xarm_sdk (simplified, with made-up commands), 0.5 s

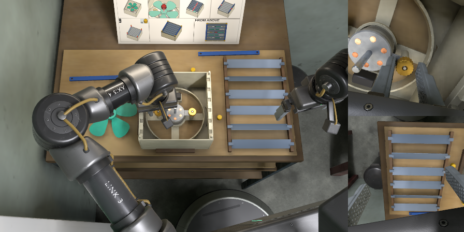R 355 -126 256, 0 0 -100, 0 100 0, 110. L 503 211 72, 0 0 -100, 10 99 0, 31. Base. Camera 168 260 1045, 30 -9 -95, -25 -97 1
right.set_servo_cartesian([354.9, -126.4, 256.2, 180.0, 0.0, -180.0])
right.set_gripper_position(850)
left.set_servo_cartesian([502.9, 211.5, 71.9, -180.0, 0.0, 174.1])
left.set_gripper_position(236)
base.move(0.0, 0.0, 0.0)

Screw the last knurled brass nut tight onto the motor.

right.set_servo_cartesian([355.1, -126.4, 256.3, 180.0, 0.0, -180.0])
left.set_servo_cartesian([502.9, 210.8, 71.7, -180.0, 0.0, 174.1])
left.set_gripper_position(3)
base.move(0.1, 0.0, 0.0)
